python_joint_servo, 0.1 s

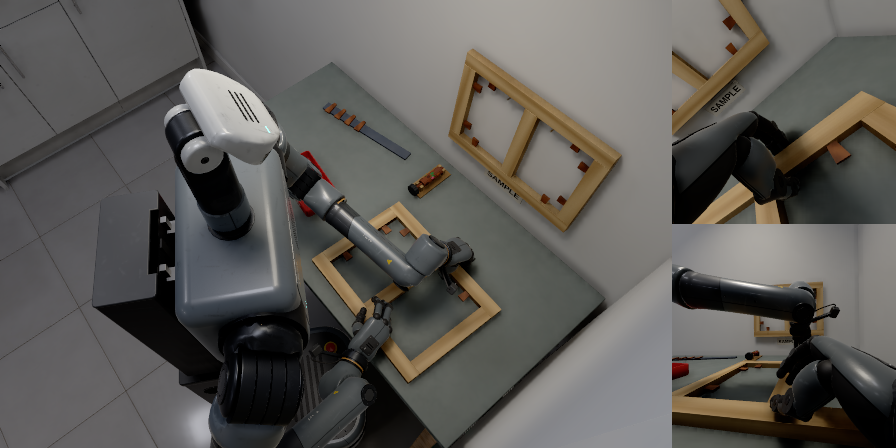R joints -28 30 -36 107 139 -22 -96, 265 33 43, 15 81 -57, 83 21 52, 25, tips 17 26 124, 25 67 124, 6 68 124, -13 40 67. L joints 10 21 -52 91 -16 -76 86, 499 106 22, -1 0 -100, -89 -45 1, 43, tips 16 -18 123, 26 -78 124, 6 -78 124, -13 -41 62. Torso joints 787. Base. Camera 170 -385 1226, 4 49 -87, 99 -16 -5
right.servo_j([-0.485, 0.526, -0.635, 1.860, 2.430, -0.384, -1.683])
right.gripper.move(0.025)
right.move_thumb(0.017, 0.026, 0.124)
right.move_index(0.025, 0.067, 0.124)
right.move_middle(0.006, 0.068, 0.124)
right.move_ring(-0.013, 0.040, 0.067)
left.servo_j([0.182, 0.365, -0.905, 1.593, -0.276, -1.333, 1.496])
left.gripper.move(0.043)
left.move_thumb(0.016, -0.018, 0.123)
left.move_index(0.026, -0.078, 0.124)
left.move_middle(0.006, -0.078, 0.124)
left.move_ring(-0.013, -0.041, 0.062)
torso.move(0.787)
base.move(0.000, 0.000, 0.000)

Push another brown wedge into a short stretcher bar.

right.servo_j([-0.483, 0.516, -0.632, 1.847, 2.426, -0.387, -1.691])
right.gripper.move(0.031)
right.move_thumb(0.011, 0.020, 0.124)
right.move_index(0.025, 0.068, 0.124)
left.servo_j([0.184, 0.366, -0.904, 1.591, -0.274, -1.332, 1.495])
left.gripper.move(0.048)
left.move_thumb(0.017, -0.015, 0.123)
left.move_index(0.026, -0.080, 0.124)
left.move_middle(0.006, -0.079, 0.124)
left.move_ring(-0.013, -0.040, 0.065)
